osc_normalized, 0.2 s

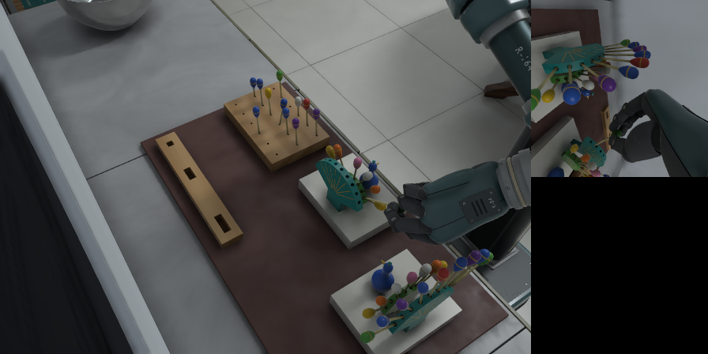R 551 84 1041, 5 -75 -66, 98 16 -10, 3, tips 16 38 124, 24 55 125, 6 57 125, -10 43 56, -22 41 51. Base. Camera 905 301 1585, -32 -52 -79, -85 53 0

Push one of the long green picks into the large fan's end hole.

[0.011, 0.033, -0.071, -0.002, 0.005, -0.004, 1.00, 0.000, 0.000, 0.000, 0.000, 0.000, 0.000, 0.000, 0.000, 0.000, 0.000, 0.000, 0.000, 0.000, 0.000, 0.000, 0.000, 0.000, 0.000]
